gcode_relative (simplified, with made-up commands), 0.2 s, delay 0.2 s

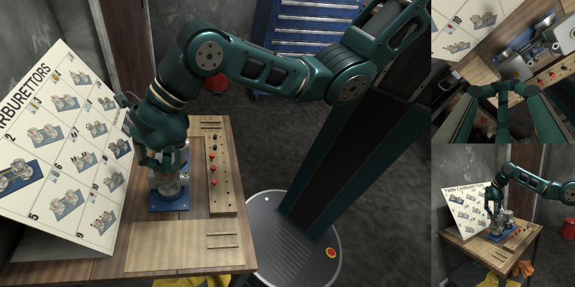R 507 -221 145, 1 0 -100, -96 29 -1, 0, tips 0 -7 153, 7 4 152, -5 3 152. Base. Camera 657 40 520, -52 -46 -72, -72 69 8

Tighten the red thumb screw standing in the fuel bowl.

G91 G1 X-0.9 Y0.2 Z8.2 A0.1 B0.3 C11.3 S12.5
M100 (thumb) 0.0 -15.7 3.1
M100 (index) 13.2 7.1 4.1
M100 (middle) -16.1 9.0 3.2
